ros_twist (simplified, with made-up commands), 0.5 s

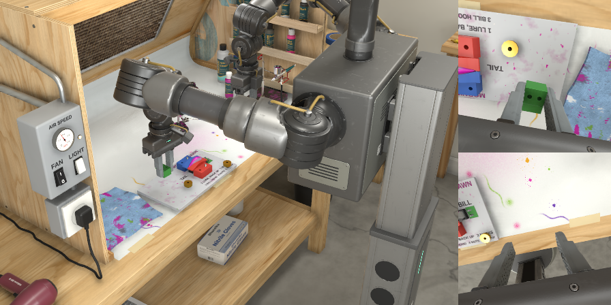R 453 -226 154, 0 0 -100, -10 -99 0, 59. L 543 99 78, 0 0 -100, 21 98 0, 27. Base. Camera -316 1232 1025, 42 -73 -53, -87 -49 -1

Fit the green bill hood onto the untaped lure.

right_twist: {linear: {x: 0.000, y: 0.000, z: 0.000}, angular: {x: 0.00, y: 0.00, z: 0.00}}
right_gripper: {position: 0.059}
left_twist: {linear: {x: -0.025, y: -0.174, z: -0.002}, angular: {x: 0.00, y: 0.01, z: 1.59}}
left_gripper: {position: 0.018}
cmd_vel: {linear: {x: 0.000, y: 0.000}, angular: {z: 0.000}}
